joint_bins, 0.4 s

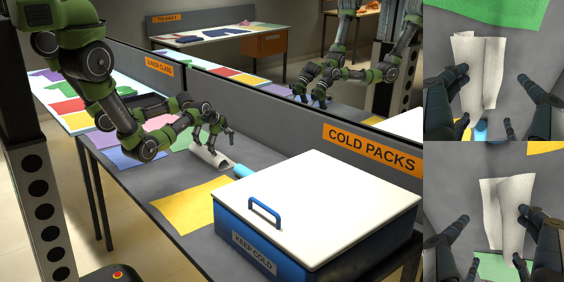R joints -18 19 83 -16 -54 -159, 666 -68 881, 17 0 -98, -98 -1 -17, 85, tips 0 -52 145, 12 51 147, -12 50 147. L joints -19 20 81 -18 -54 -157, 671 61 880, 17 0 -98, 98 1 17, 85, tips 0 52 145, 12 -50 146, -12 -50 146. Torso joints 660. Base. Camera -240 -1343 1644, 50 75 -42, 82 -57 -4

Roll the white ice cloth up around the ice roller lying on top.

129 131 122 128 132 128 172 128 128 128 128 128 127 128 128 128 129 131 123 128 130 128 171 128 128 128 128 128 128 128 128 128 128 128 128 128
